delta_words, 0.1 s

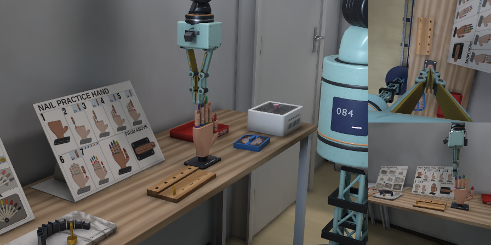R 48 384 1627, 0 100 0, -82 0 57, 0. Camera 623, 0 28 96, 100 0 0

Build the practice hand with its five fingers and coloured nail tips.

R left 2 down 3 away 1 close 1
